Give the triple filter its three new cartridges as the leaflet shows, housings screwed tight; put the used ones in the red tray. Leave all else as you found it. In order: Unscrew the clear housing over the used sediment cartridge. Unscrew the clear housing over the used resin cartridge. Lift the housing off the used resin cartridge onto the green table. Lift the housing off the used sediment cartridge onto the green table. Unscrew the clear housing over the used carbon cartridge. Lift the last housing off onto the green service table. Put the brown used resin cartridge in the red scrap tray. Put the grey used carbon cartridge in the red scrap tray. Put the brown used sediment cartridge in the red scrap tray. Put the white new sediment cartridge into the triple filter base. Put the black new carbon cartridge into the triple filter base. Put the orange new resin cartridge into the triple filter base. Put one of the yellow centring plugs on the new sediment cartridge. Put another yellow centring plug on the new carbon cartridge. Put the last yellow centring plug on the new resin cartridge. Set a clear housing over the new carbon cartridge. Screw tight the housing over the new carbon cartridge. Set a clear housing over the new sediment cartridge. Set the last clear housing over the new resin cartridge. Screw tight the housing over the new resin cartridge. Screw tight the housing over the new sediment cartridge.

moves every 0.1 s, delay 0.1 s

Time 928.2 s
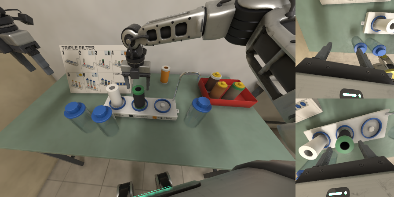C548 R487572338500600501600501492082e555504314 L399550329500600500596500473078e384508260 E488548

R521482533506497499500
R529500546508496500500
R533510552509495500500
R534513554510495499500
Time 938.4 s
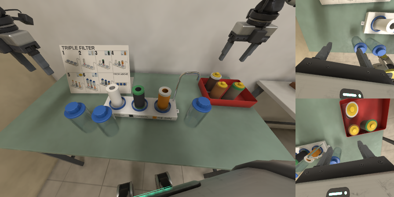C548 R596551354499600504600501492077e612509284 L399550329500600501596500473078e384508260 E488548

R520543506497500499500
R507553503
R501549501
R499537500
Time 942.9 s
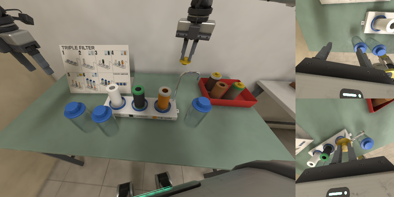C548 R531547348501600500591499460018e587497302 L399550329500600500596500473078e384508260 E488548

R437504493500509501500e456491516
R437504493500508501500
R437504494500508500500
R437503494500509500500
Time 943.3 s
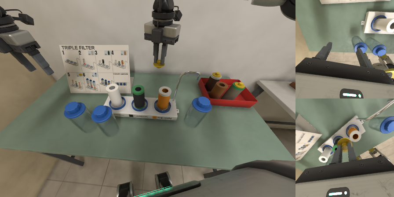C548 R503549345501600500585499448018e565494309 L399550329500600500596500473078e384508260 E488548

R437504493500509501500
R437504493501508501500
R437504494501508500500
R437504494500508500500
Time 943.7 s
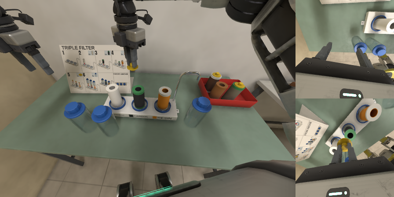C548 R475551342501600500578499437018e539496310 L399550329500600500596500473078e384508260 E488548

R444511494500508501500
R456521495501506501500
R471530498501504500500
R487535500
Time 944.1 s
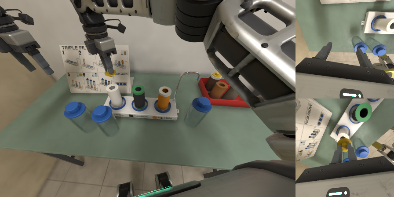C548 R455559340500600500571499430018e519505306 L399550329500600500596500473078e384508260 E488548

R497531501
R501518501
R501507500
hold
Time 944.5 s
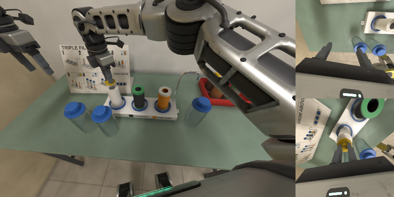C548 R454568340500600500571500430018e518509307 L399550329500600500596500473078e384508260 E488548

hold
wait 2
R500502500
R500505500
R500511500
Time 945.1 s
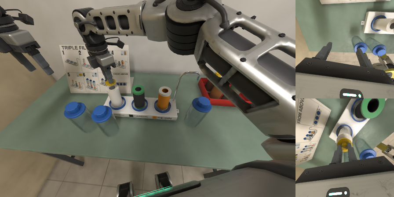C548 R455569340500600500571500430018e519509307 L399550329500600500596500473078e384508260 E488548

R500514499
R499514499
R499512500
R500508500
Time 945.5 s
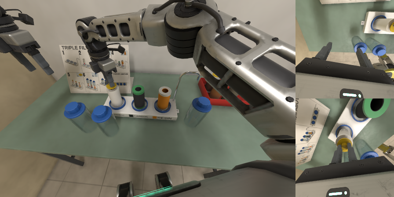C548 R454575339500600500571500430018e518512308 L399550329500600500596500473078e384508260 E488548

R500504500
hold
hold
R500501500500500500524
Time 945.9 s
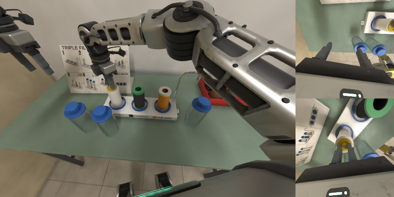C548 R454576339500600500571500430018e518512308 L399550329500600500596500473078e384508260 E488548

hold
hold
hold
R500499500
R500494500
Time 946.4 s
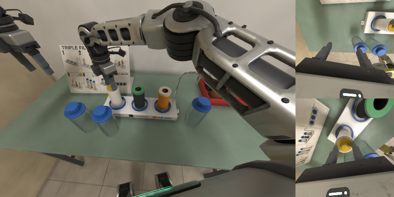C548 R454577339500600500571500430042e518513308 L399550329500600500596500473078e384508260 E488548

R500485500
R500468500
R502452500
R511451500500499500500
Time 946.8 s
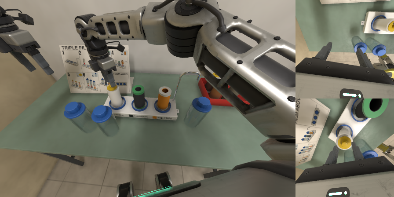C548 R455566339500600500571500430042e519506306 L399550329500600500596500473078e384508260 E488548

R523459502500497500500
R540475504500495500500e542476508
R555490505499494500500e557480511
R563497506499493500500
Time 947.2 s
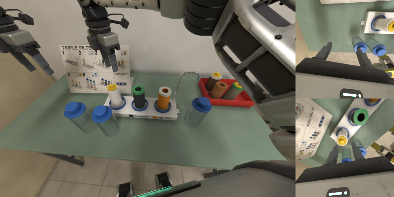C548 R468552341500600501575500434042e536496309 L399550329500600500596500473078e384508260 E488548

R565499506500492500500
R565500505500492500500
R565499505499493499500
R565499506499493499500
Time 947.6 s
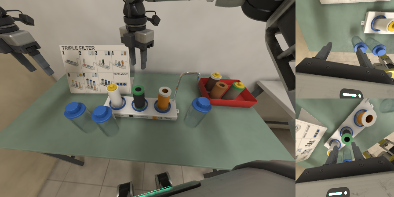C548 R496551343499600500582501443042e564495309 L399550329500600500596500473078e384509260 E488548

R564500506500492500500
R565500506500492499500
R565499506500493499500
R564499506500493499500e542508479
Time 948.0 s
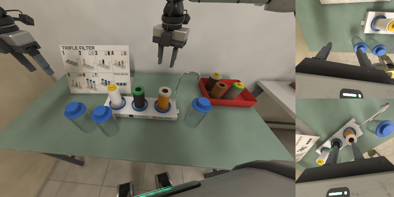C548 R525551346500600500588501453042e586498303 L399550329500600500596500473078e384508260 E488548

R564499505500492499500e538509478
R564499505499492500500e535511478
R565499506499493500500
R565499506500493499500
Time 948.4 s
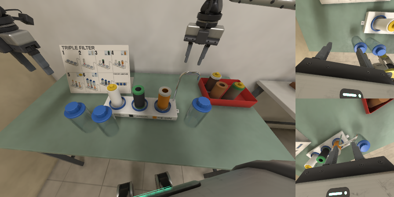C548 R553550348499600500593501463042e602503293 L399550329500600500596500473078e384508260 E488548

R564499506500492499500
R564499506500492499500
R564499506500493500500
R564499506500493500500
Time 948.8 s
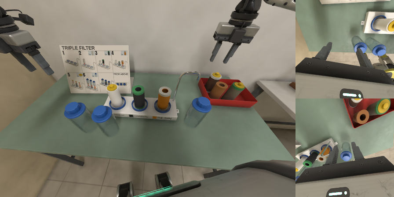C548 R582550351500600500597500474042e611509285 L399550329500600500596500473078e384508260 E488548

R564500506500492499500e507503491
R564499506501492499500
R563500506501493499500
R555509505500494499500
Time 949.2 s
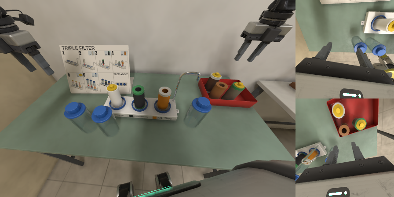C548 R610549353499600500599501485042e613511283 L399550329500600500596500473078e384509260 E488548

R544519505500495499500
R527537504500497499500
R511551502
R502552501
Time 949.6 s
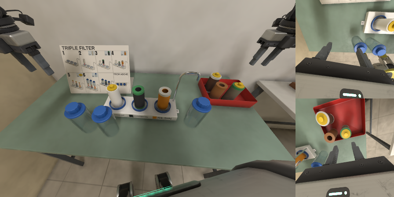C548 R626562354500600499600500491042e614516284 L399550329500600500596500473078e384508260 E488548

R500543501501499500500
R500527501
R500512500
R499503500
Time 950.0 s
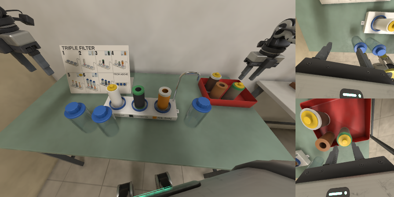C548 R627578355500600500600500492042e615520284 L399550329500600500596500473078e384508260 E488548

hold
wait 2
R500501500
R500504500
R500509500
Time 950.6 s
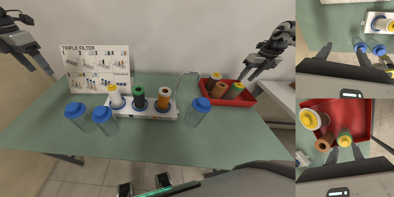C548 R627578355500600500600500492042e615520284 L399550329500600500596500473078e384509260 E488548

R500513500
R500515500
R500513500
R500509500
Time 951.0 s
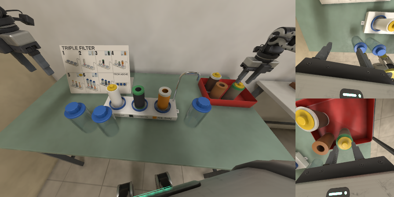C548 R627584355500600500600500492042e615522284 L399550329500600500596500473078e384508260 E488548

R499504500
hold
hold
hold
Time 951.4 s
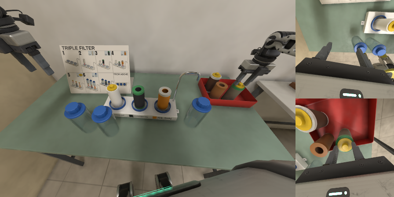C548 R626586355500600500600500492042e615522284 L399550329500600500596500473078e384509260 E488548

R500500500500500500460
R500500500500500500460
R500500500500500500467
hold
R500497500
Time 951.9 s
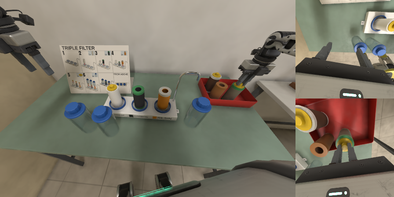C548 R626586355500600500600500492018e615522284 L399550329500600500596500473078e384509260 E488548

R500491500e499493501
R500476500e500491499
R500455500e500489499
R501442499e497482501
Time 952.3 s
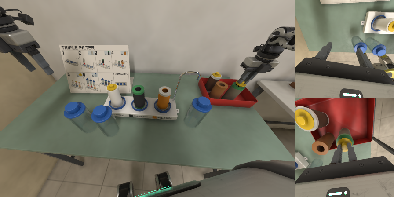C548 R626578355500600500600500492018e615518283 L399550329500600500596500473078e384508260 E488548

R500436500
R495439500
R487447499
R472462496
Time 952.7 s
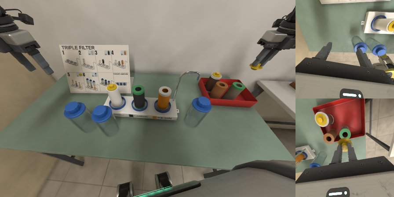C548 R625551354500600501600500492018e612509285 L399549329500600500596500473078e384508260 E488548

R452482494
R440495493
R435500492
R433502492
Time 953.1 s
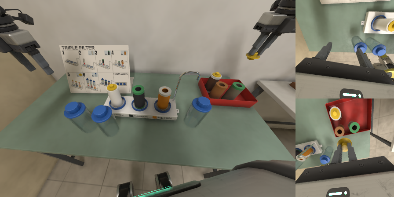C548 R603543352501600500600499492018e613508283 L399549329500600500596500473078e384508260 E488548

R433503492e493493507
R432503492e488488511
R432502491
R432502492
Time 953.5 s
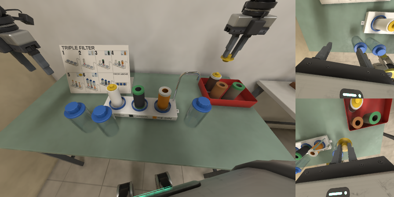C548 R574544348501600500600499492018e608504288 L399550329500600500596500473078e384508260 E488548

R432502492
R432502492
R432503492e466484522
R432502492
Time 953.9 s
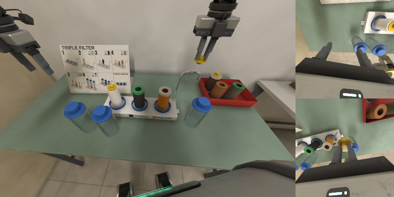C548 R545544344500600500600500492018e595498297 L399550329500600500596500473078e384508260 E488548

R433502492
R433502492
R433502492
R434503492e447492514
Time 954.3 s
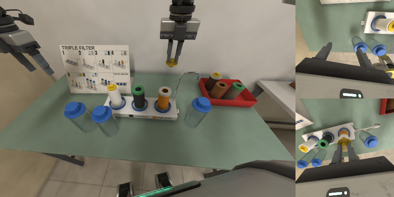C548 R515545341500600500600500492018e575494306 L399550329500600500596500473078e384508260 E488548

R436504492
R447514494
R464531496
R482543499
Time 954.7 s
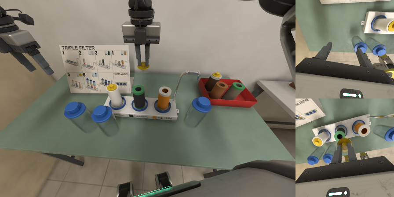C548 R490550337500600500600500492018e556495310 L399550329500600500596500473078e384508260 E488548

R494546500
R499537500
R501521500
R501508500
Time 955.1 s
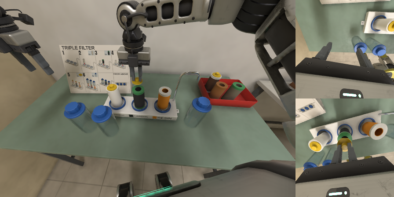C548 R487567337500600500600500492018e554501313 L399550329500600500596500473078e384508260 E488548

hold
hold
hold
R500502500
R500505499
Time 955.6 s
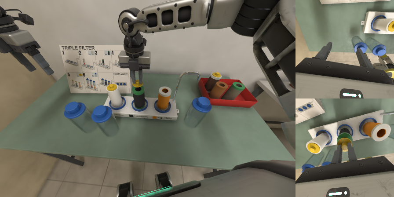C548 R487568337500600500600500492018e554502313 L399550329500600500596500473078e384508260 E488548

R500511499
R500515499
R499515499
R500512500
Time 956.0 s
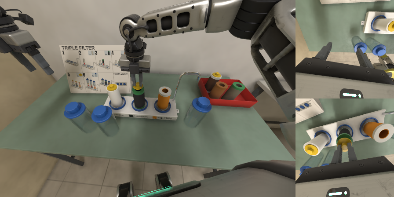C548 R487573337500600500600500492018e554504314 L399550329500600500596500473078e384508260 E488548

R500507500
R500504500
hold
hold
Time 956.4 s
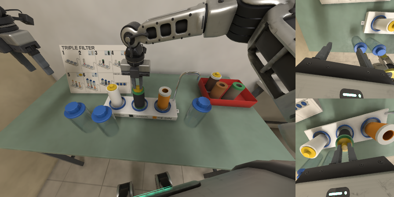C548 R487576337500600500600500492018e554505314 L399550329500600500596500473078e384508260 E488548

R500501500500500500524
hold
hold
hold
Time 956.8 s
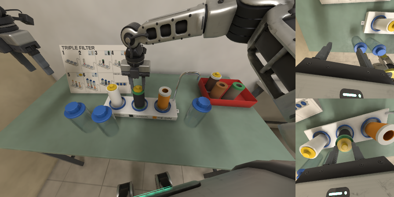C548 R487577337500600500600500492042e554505314 L399550329500600500596500473078e384508260 E488548

R500499500
R500493500
R500485500
R500467500
R500450500e500475491
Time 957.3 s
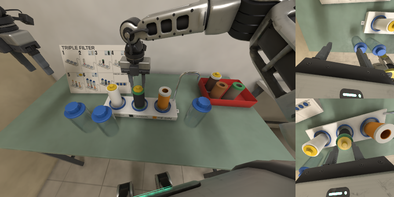C548 R487569337500600500600500492042e554502313 L399550329500600500596500473078e384508260 E488548

R500440500
R502440501
R514454505500501499500
R527472509501502499500
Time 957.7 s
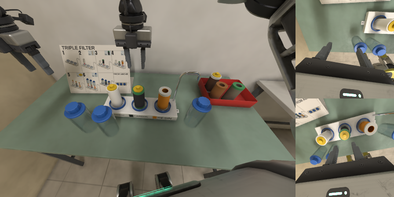C548 R489545338500600501600500492042e556492309 L399550329500600500596500473078e384508260 E488548

R542493515502504500500
R554509520503504500500
R560517522503504499500
R560518521503504499500
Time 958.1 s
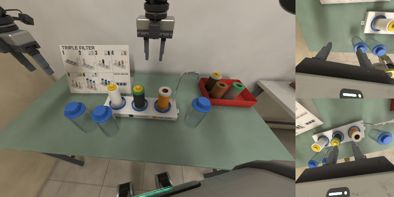C548 R511546346500600505599500486042e573494307 L399550329500600500596500473078e384508260 E488548

R560518521503504499500e541511489
R560518521503504499500e537512488
R560517521503505499500e534514487
R560518521503505499500e530515487
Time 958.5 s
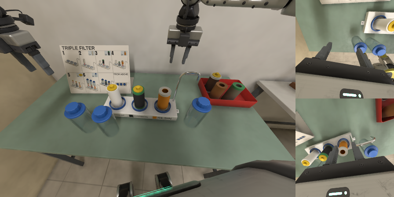C548 R538554355502600509598500480042e590500301 L399550329500600500596500473078e384508260 E488548

R560518521503504499500e527515487
R560517521503504499500e523515488
R560517522503504499500e519514489
R560517521503504499500e516514491
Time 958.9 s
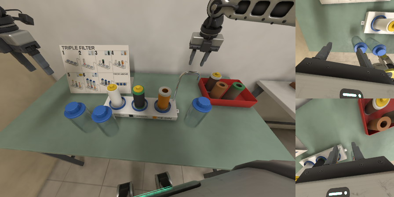C548 R564561364503599513596500473042e601506296 L399550329500600500596500473078e384508260 E488548

R559517521503505499500e512512493
R560517521503505499500
R559518521503504498500
R556517521503504498500
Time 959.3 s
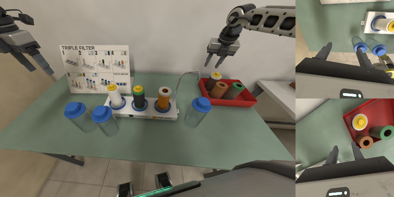C548 R591570374506598516594500467042e604512294 L399550329500600500596500473078e384508260 E488548

R546517517503503499500
R532517512503502499500
R517513507
R505508503
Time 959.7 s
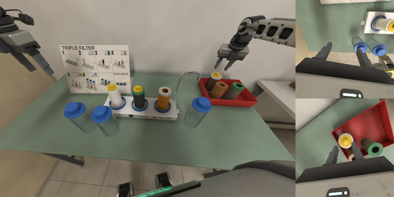C548 R606577379507598519593500464042e603517296 L399550329500600500596500473078e384508260 E488548

hold
hold
hold
R500502500
R500504500
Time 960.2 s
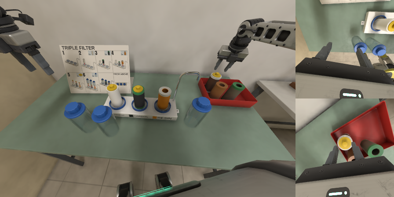C548 R606578379508598520593500464042e604517297 L399550329500600500596500473078e384508260 E488548

R499508500
R499512500
R499514500
R500513500
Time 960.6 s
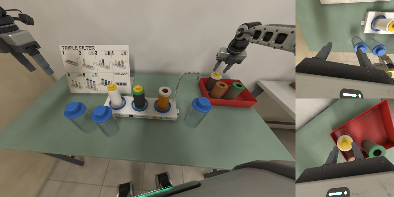C548 R606582379508598519593500464042e603519297 L399550329500600500596500473078e384508260 E488548

R500508500
R500504500
hold
hold
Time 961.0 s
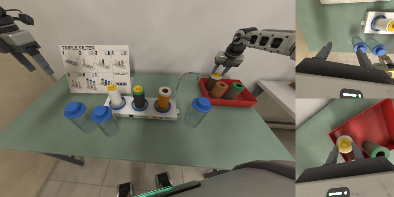C548 R606585379508598519593500464042e603520297 L399550329500600500596500473078e384508260 E488548

hold
R500500500500501500460
R500500500500501500460
R500500500500500500470
hold
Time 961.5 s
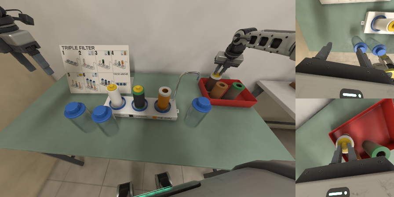C548 R606585379508598519593500463018e603520297 L399550329500600500596500473078e384508260 E488548

R500497500
R500491500
R499478499
R496461498
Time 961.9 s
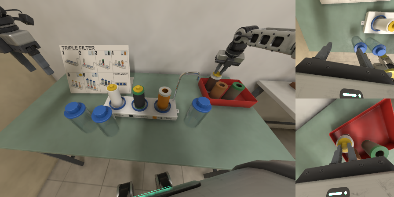C548 R606580379508598520593500463018e604518296 L399550329500600500596500473078e384508260 E488548

R486455493500499500500e503480494
R471461485499497500500e506480489
R458469479499496500500
R450475475500495500500
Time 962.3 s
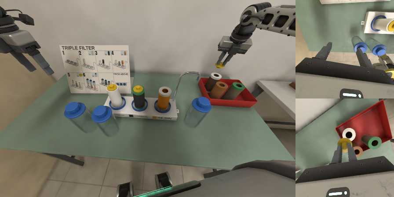C548 R594563373507598520594500467018e606510292 L399550329500600500596500473078e384508260 E488548

R446478472500494501500
R445478471499494501500
R445478472499495500500e495487500
R444479472499495500500e491484503
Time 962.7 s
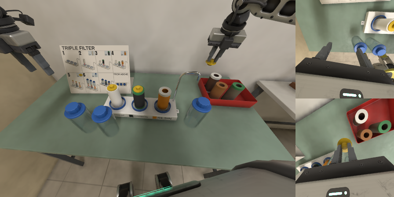C548 R571553361506598521597500475018e607506289 L399550329500600500596500473078e384508260 E488548

R444479471499495501500e488483505
R444479472499494501500e485482507
R444479472499494500500e480481510
R444479472499495500500e476479510
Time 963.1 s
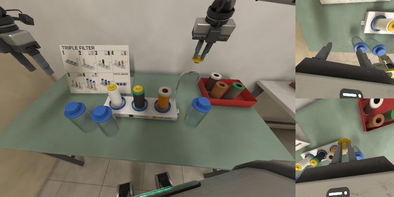C548 R546544348504598521599500483018e600498292 L399550329500600500596500473078e384508260 E488548

R445479472500495501500e474479510
R446481472500494501500e472479509
R455495477499495500500
R468516484499497500500
